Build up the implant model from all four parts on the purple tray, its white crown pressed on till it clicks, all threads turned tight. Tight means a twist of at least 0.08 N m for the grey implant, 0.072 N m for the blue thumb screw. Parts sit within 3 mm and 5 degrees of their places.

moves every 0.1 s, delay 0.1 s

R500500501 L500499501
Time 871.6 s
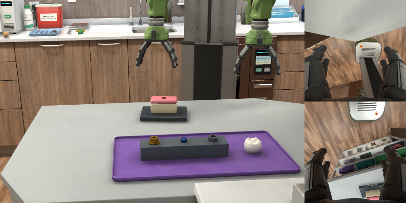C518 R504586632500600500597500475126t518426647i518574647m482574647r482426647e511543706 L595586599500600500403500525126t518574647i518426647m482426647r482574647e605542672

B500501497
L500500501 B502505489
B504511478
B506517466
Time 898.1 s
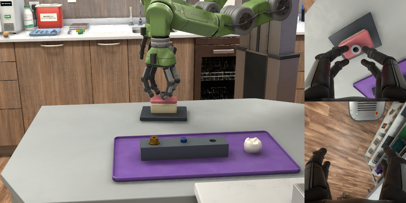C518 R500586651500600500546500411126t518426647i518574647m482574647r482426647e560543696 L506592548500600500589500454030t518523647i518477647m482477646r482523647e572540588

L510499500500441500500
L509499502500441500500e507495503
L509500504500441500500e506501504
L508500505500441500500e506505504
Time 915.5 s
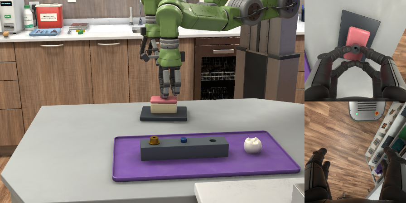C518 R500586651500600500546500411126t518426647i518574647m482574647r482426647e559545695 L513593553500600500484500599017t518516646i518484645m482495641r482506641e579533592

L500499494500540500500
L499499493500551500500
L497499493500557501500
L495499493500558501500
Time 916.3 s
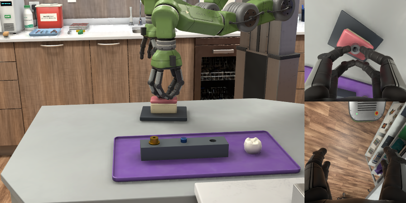C518 R500586651500600500546500411126t518426647i518574647m482574647r482426647e559545695 L510594548501600500594499535017t518516646i518484646m482495642r482506642e575538588

L492499502500558500500
L492499504500558500500
L493499505500559501500
L494499507500559501500
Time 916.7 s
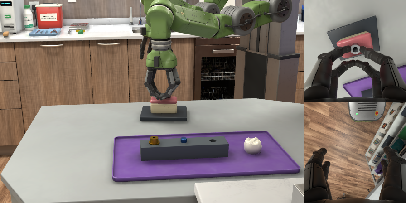C518 R500586651500600500546500411126t518426647i518574647m482574647r482426647e559545695 L506594548501600500589500454017t518516646i518484646m482495642r482506642e572540587

L496499508500558500500
L497499509500558500500
L499499510500559500500
L501499510500558501500
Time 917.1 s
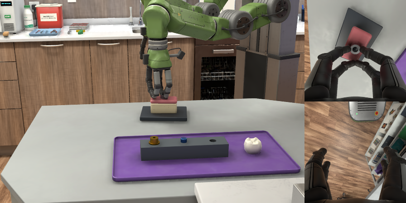C518 R500586651500600500546500411126t518426647i518574647m482574647r482426647e559545695 L504594551500600500524500403017t518516646i518484646m482495642r482506642e570544588

L503499509500553500500
L504499508500548500500
L504499506500542500500
L505499505500538500500
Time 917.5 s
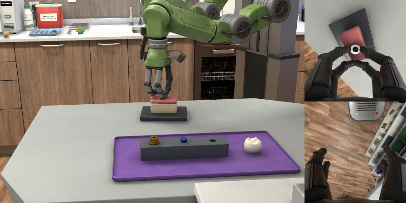C518 R500586651500600500546500411126t518426647i518574647m482574647r482426647e559545695 L504594554500600500449500414017t518516646i518484646m482495642r482506642e571547589

L505499504500535500500
L505499503500532500500
L505499502500527500500
L504499502500522500500
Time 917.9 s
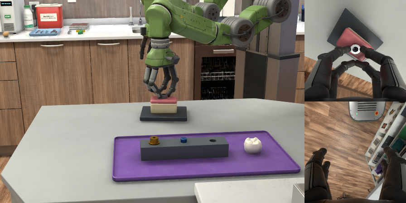C518 R500586651500600500546500411126t518426647i518574647m482574647r482426647e559545695 L506594556500600500413500450017t519516646i518483646m482495642r482506642e573550590

L502499503500514500500
hold
L500499503
hold
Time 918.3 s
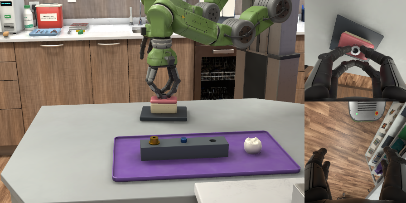C518 R500586651500600500546500411126t518426647i518574647m482574647r482426647e559545695 L507594555500600500405500470016t519516646i518484646m482495642r482506642e573551591

L501499502500500500500
hold
L500499502
hold
Lt499484493i501522490m500512494r500488494
Lt500493498i500509497m500505498r500495498
L499499504500499500500t500501500i500499500m500499500r500501500
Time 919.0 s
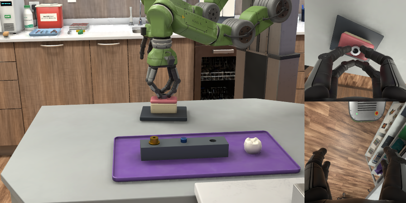C518 R500586651500600500546500411126t518426647i518574647m482574647r482426647e559545695 L507594555500600499405500470016t519516646i518484646m482495642r482506642e573551590

Lt500501500m500498500r500502500
L500499503501499500500t500501500i500499500m500498500r500502500
L500495502t500501500i500499500m500498500r500502500
L501491500t500504499i500497499m500495500r500505500
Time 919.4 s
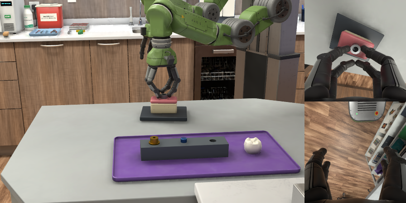C518 R500586651500600500546500411126t518426647i518574647m482574647r482426647e559545695 L507593556500600500405500469022t520519647i518481646m482492643r482508642e573551591

L503485496500499500500t499507499i500493499m500488502r500512502
L505481489500496500500t499505500i500494500m500487503r500513503
Re500501500 L508485475500487500500i500496501m500489503r500511503e498485490
L512494459500474500500m500493502
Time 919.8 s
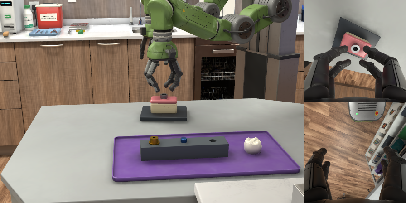C518 R500586651500600500546500411126t518426647i518574647m482574647r482426647e559545695 L508587553500600500406500465034t519525646i518476646m482481645r482520645e572547589

L514501447500461500500
L515503440499450500500r500502501
L517503436499445500500
L519503435499443500500
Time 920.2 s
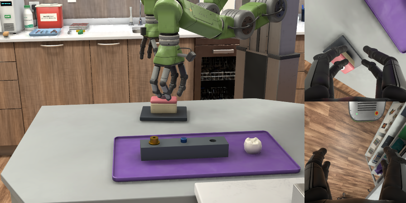C518 R500586651500600500546500411126t518426647i518574647m482574647r482426647e559545695 L513588530500600501442501418035t519525646i518475647m482476646r482524646e570542580

L520503435499442500500
L522503435498442500500
L522502438498443500500
L522502443498443500500
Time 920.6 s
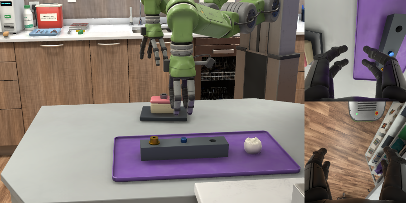C518 R500586651500600500546500411126t518426647i518574647m482574647r482426647e559545695 L520590503500600501521501402035t519525646i518475647m482476646r482525647e568535564

L522501450498442500500
L521501457498443500500e502485470
L519501466498445500500e503487475
L516500474499449500500e503487480
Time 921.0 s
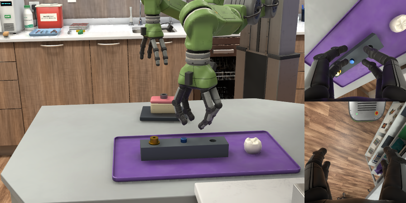C518 R500586651500600500546500411126t518426647i518574647m482574647r482426647e559545695 L529591482500600501586500448035t519525646i518475647m482476646r482525647e568526549

L512499482499460500500e502489486
L508499489499474500500
L504499495499487500500
Le501503500
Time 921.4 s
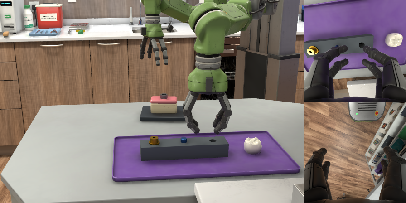C518 R500586651500600500546500411126t518426647i518574647m482574647r482426647e559545695 L533591474500600501600500497035t519525646i518475647m482476646r482525647e569522543

L501499502
hold
hold
B505498500
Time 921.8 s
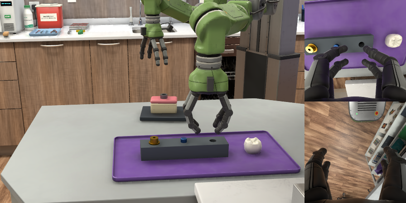C518 R500586651500600500546500411126t518426647i518574647m482574647r482426647e559545695 L533591474500600500600500498035t519525646i518475647m482476646r482525647e569522543

B515495500
B528490501
B539487501
B545484500
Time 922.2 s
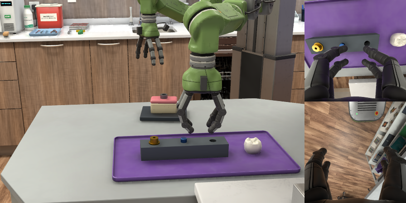C518 R494585650499600500546500411126t518426647i518574647m482574647r482426647e553545694 L527590473499600500600501498035t519525646i518475647m482476646r482525647e563522542

B547484500
B544485500
B537487501
B526491500
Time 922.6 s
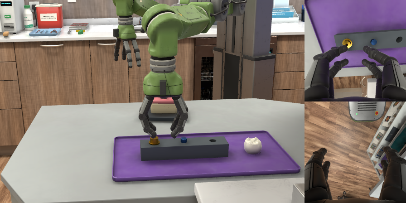C518 R471587646501600500546500411126t518426647i518574647m482574647r482426647e533545691 L504592470501600500600499498035t519525646i518475647m482476646r482525647e543522539

B513495500
hold
hold
hold
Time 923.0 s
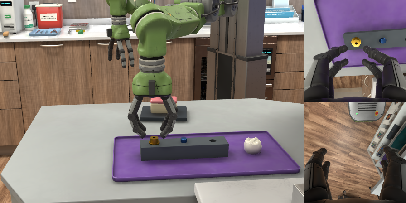C518 R467586646500600500546500411126t518426647i518574647m482574647r482426647e527545691 L500591470500600500600500498035t519525646i518475647m482476646r482525647e536523538

hold
R496501500
hold
hold
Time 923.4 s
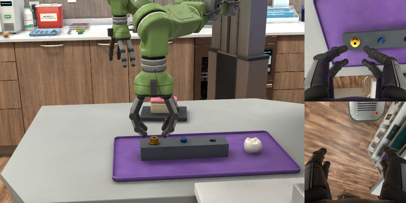C518 R467586646500600500546500411126t518426647i518574647m482574647r482426647e526545690 L500591469500600500600500498035t519525646i518475647m482476646r482525647e536522538

hold
hold
hold
L501504503
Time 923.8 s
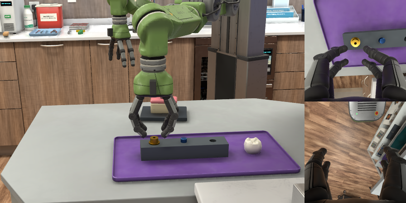C518 R467586646500600500546500411126t518426647i518574647m482574647r482426647e526545691 L500591469500600500600500498035t519525646i518475647m482476646r482525647e536522538

L500509504
L500514505
L500514503
L501512502
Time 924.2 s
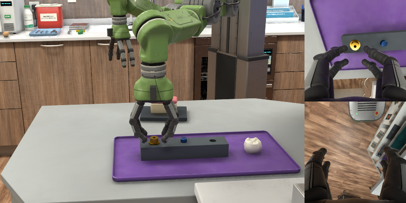C518 R467586646500600500546500411126t518426647i518574647m482574647r482426647e526545690 L500596470500600500600500498035t519525646i518475647m482476646r482525647e536524538

L501507501
hold
hold
hold
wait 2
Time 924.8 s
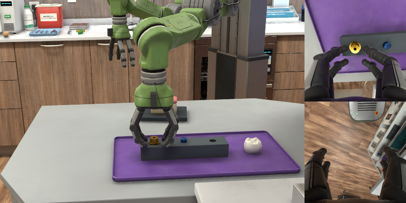C518 R467586646500600500546500411126t518426647i518574647m482574647r482426647e526545690 L500599470500600500600500498035t519525646i518475647m482476646r482525647e536526538

L500498503
hold
hold
hold
Lt500495500i500506500m500505500r500494500
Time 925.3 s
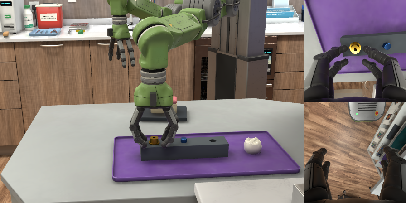C518 R467586646500600500546500411126t518426647i518574647m482574647r482426647e526545690 L500599471500600500600500498035t519525646i518475647m482476646r482525647e536526539

Lt500490500i500511500m500510500r500489500
Lt500489500i500512500m500511500r500488500
Lt500499500i500503499m500502500r500497499
Lt500496498i500508497m500507498r500493497
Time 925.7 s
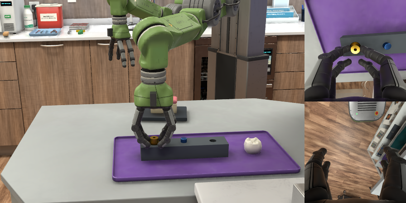C518 R467586646500600500546500411126t518426647i518574647m482574647r482426647e526545690 L500599471500600500600500498018t519517647i518483647m482485646r482515647e536526539

Lt500490495i500516493m500513494r500487494
Lt500486494i500519492m500517492r500483492
Lr500488495
L501496502t500487495i500518492m500509496r500491496
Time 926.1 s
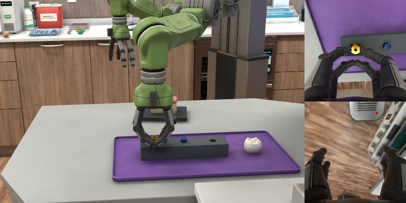C518 R467586646500600500546500411126t518426647i518574647m482574647r482426647e526545690 L500599471500600500600500498015t519516645i518485646m482494642r482505642e536526539

L501491502t500489496i500516494m500506498r500494498
L500486504t499494499i500510497m500500501r500500501
L498481507t499495499i500508498m500498501r500502501
L495479518500501500500
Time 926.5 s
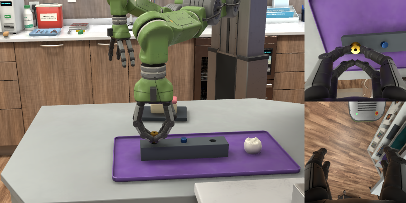C518 R467586646500600500546500411126t518426647i518574647m482574647r482426647e526545690 L500595471500600500600500498016t518516646i518485646m482493643r482506643e536525539

L491482532500504500500t500493498i500509497m500501500r500499500
L486487547500508500500t500492497i500511496m500503499r500497499
L481490558501513500500t500490496i500513495m500505498r500495498
L479493564501516499500t500489496i500516494m500506497r500493497
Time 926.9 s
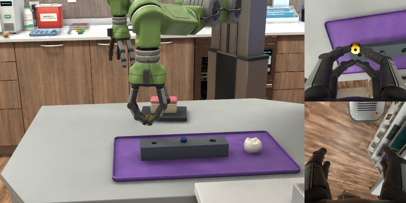C518 R467586646500600500546500411126t518426647i518574647m482574647r482426647e526545690 L496588486500600499600500490016t518516646i518484647m482493643r482506643e537527549

L478494566501518499500t500488495i500518492m500508496r500492496
L479494565501519500500t500487494i500519491m500509495r500491495e503510538
L479495563502520500500m500509496e503509535
L481497559502519499500
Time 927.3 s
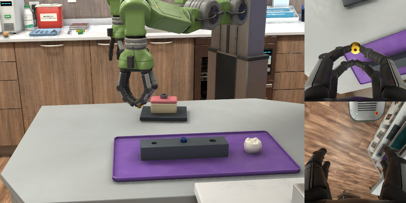C518 R467586646500600500546500411126t518426647i518574647m482574647r482426647e526545690 L488585512500600498594500465014t518515646i518485646m482494643r482505643e540532568

L482499553501519499500t500488495
L484500547501519500500
L486501541502519500500
L489501534502518500500
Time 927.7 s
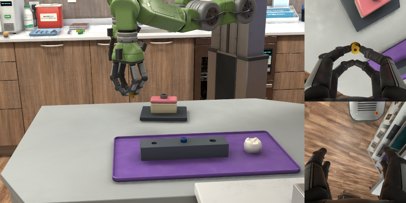C518 R467586646500600500546500411126t518426647i518574647m482574647r482426647e526545690 L481585534500600499581499441014t518515646i518485646m482493643r482505643e542535579

Re500499500 L492501528501515500500e500508510
Re500498500 L493500521500511500500t500490496i499516493m500506497r500494497e499509507
L496501514501506500500t500494498i499510496m500501500r500500501e499505504
L498500508t500495498i499508497m500498501r500502501e499500501
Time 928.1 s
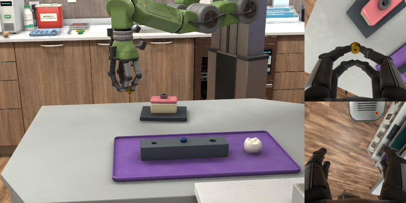C518 R467586646500600500546500411126t518426647i518574647m482574647r482426647e526545690 L477585544500600499568499426015t518515646i518485646m482493643r482505643e542537584

Li499508497
Li499508497
Li499508497
hold
hold
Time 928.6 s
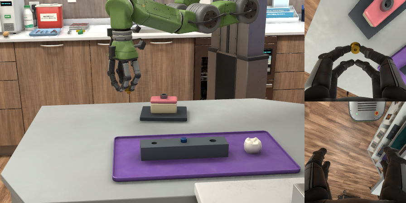C518 R467586646500600500546500411126t518426647i518574647m482574647r482426647e526545690 L477586545500600500567500426016t518516646i518484646m482492644r482507644e542537584

hold
L501499500i499509497
Li499509497
L502500500i499509497
Li499509497
L501499500i499509497
Li499509497 B499500500
Li498509497 B491503500
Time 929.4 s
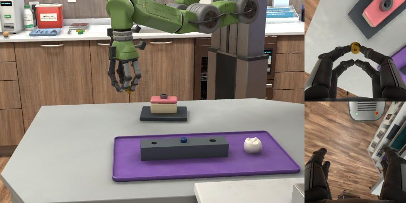C518 R467586646500600500546500411126t518426647i518574647m482574647r482426647e526545691 L477586545500600500567500426016t518516646i518484646m482492644r482507644e542537584

Li498509497 B477509500
Li498508497 B463515500
Li498508497 B454518500
Li498509497 B453518500
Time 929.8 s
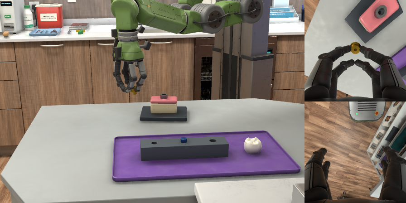C518 R474587647501600500546499411126t518426647i518574647m482574647r482426647e535545692 L484586546501600500567500426016t518516646i518484646m482492644r482507644e551537586

Li498509497 B461515500
Li498509497 B475509500
L491504499500501499500i498508497
Li498508497
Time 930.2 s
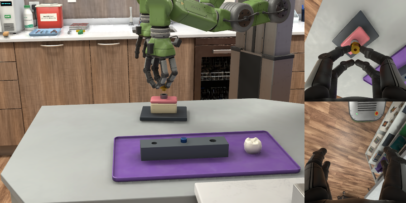C518 R496585649499600500546500411126t518426647i518574647m482574647r482426647e552545693 L506584548499600500567501426016t518516646i518484646m482492644r482507644e568537587

Li498508497
Li498509497
Li498509497
Li498508497
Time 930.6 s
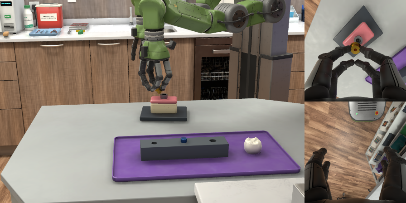C518 R491587649501600500546500411126t518426647i518574647m482574647r482426647e552545694 L501587548501600500567500426016t518516646i518484646m482492644r482507644e568538587

Li498508497
Li498508497
Li498509497
Li498509497
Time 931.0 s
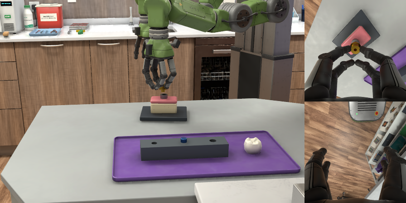C518 R494586649500600500546500411126t518426647i518574647m482574647r482426647e552545694 L504585548500600500567500426016t518516646i518484646m482492644r482507644e568538587

Li498508497
L503499502i498508497
L506500503i498508497
L506502503i497508497
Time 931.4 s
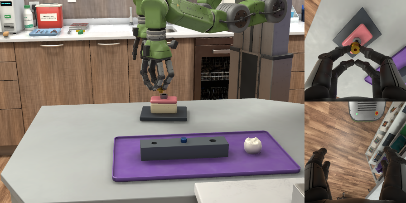C518 R492586649500600500546500411126t518426647i518574647m482574647r482426647e552545694 L503586548500600500567500426016t518516646i518484646m482492644r482507644e568538588

L504503502i497508497
L502504501i497508497
L501505501i497508497
L501505501i497508497
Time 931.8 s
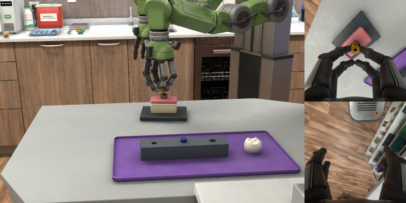C518 R493586649500600500546500411126t518426647i518574647m482574647r482426647e552545694 L505587549500600500567500426016t518516646i518484646m482492644r482507644e570539588

L501504501i497508497
L501505501t500493498i497510497m500502499r500498499
L501499500t500491497i497512496m500504498r500496498
Lt500490496i497513495m500506497r500494497
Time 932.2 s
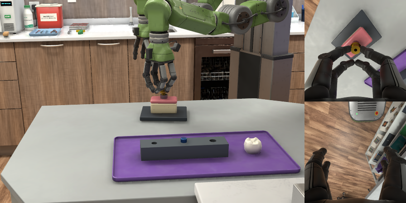C518 R493586649500600500546500411126t518426647i518574647m482574647r482426647e552545694 L505588549500600500567500426015t518516646i518485646m482492644r482507644e570539588

L501500500i497513496
Lt500489496i497515495m500506498r500494498
Li497515495
Li497515495
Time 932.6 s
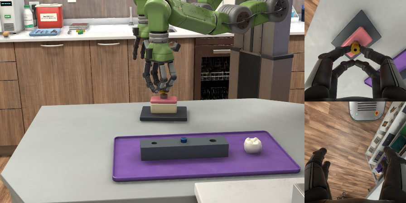C518 R493586649500600500546500411126t518426647i518574647m482574647r482426647e552545694 L505588549500600500567500426015t518515646i518484646m482493643r482506643e570539588

Lt500491497i497513496m500504499r500497499
L500497500t500494498i497509497m500500501r500501500
L500492499i497509497r500499500
L498491497i497509497r500499500
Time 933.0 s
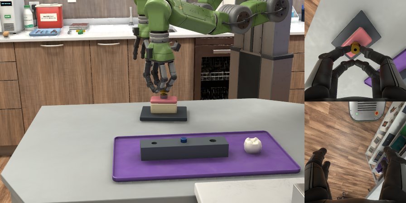C518 R493586649500600500546500411126t518426647i518574647m482574647r482426647e552545694 L505588549500600500567500426015t518515646i518484647m482493644r482506643e570539588

L495495496i497509497m500501499r500499500
L496498497i497509497
L499499499i497509497
Li497509497
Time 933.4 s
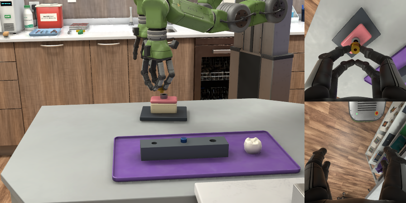C518 R493586649500600500546500411126t518426647i518574647m482574647r482426647e552545694 L503586548500600500567500426015t518516646i518484647m482492644r482507644e568537587

Li497509497
Li496509497
L501500501i496509497
L503500502i496509497
L504501504i496509497
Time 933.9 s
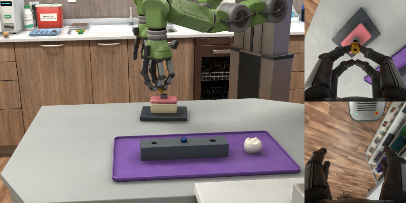C518 R493586649500600500546500411126t518426647i518574647m482574647r482426647e552545694 L503586547500600500567500426015t518516646i518484647m482492644r482507644e568537587

L504501504i496509497
L504502504i496509497
L503502503i496509497
L502504502i496509497
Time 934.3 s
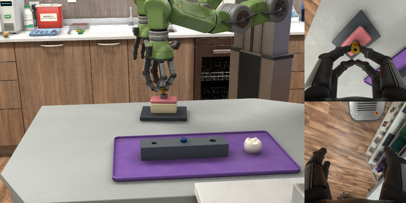C518 R493586649500600500546500411126t518426647i518574647m482574647r482426647e552545694 L505587549500600500567500426015t518516646i518484647m482492644r482507644e569538588

L501505501i496509497
L501505500i496509497
L501504500i496509497
L501499501t501492497i496511497m500503499r500497499
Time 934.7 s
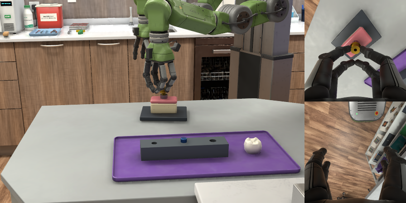C518 R493586649500600500546500411126t518426647i518574647m482574647r482426647e552545694 L505588549500600500567500426015t518516646i518484646m482492644r482507644e570539588

Li496512496m500504498r500496498
Lt500491497i496512496
Li496512496
Li496512496
